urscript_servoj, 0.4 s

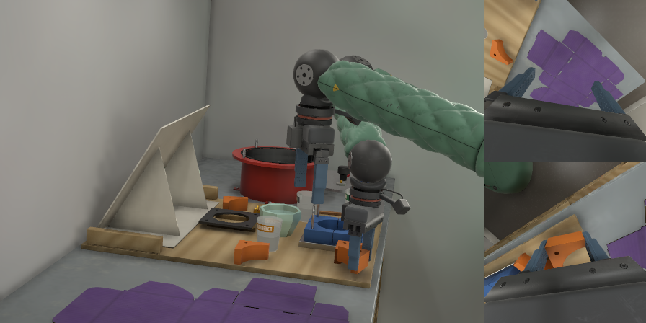R joints 116 23 -108 110 -71 75 -59, 659 56 48, 0 0 -100, 64 77 0, 65. L joints 112 39 -91 89 106 -103 52, 825 199 233, 0 0 -100, 0 100 0, 110. Torso joints 457. Base. Camera 1236 1571 576, -20 -96 -21, -98 19 7
servoj([2.0215, 0.3995, -1.8933, 1.9268, -1.2305, 1.3081, -1.0314]) # right
rq_move(105) # right
servoj([1.9487, 0.6814, -1.5891, 1.5515, 1.8567, -1.7900, 0.8989]) # left
rq_move(0) # left
set_torso([0.457])
set_base([0.000, 0.000, 0.0000])

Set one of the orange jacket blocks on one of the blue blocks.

servoj([2.1235, 0.4652, -1.8878, 1.9440, -1.1340, 1.3574, -0.8117]) # right
rq_move(127) # right
servoj([1.9484, 0.6815, -1.5892, 1.5524, 1.8563, -1.7894, 0.8996]) # left
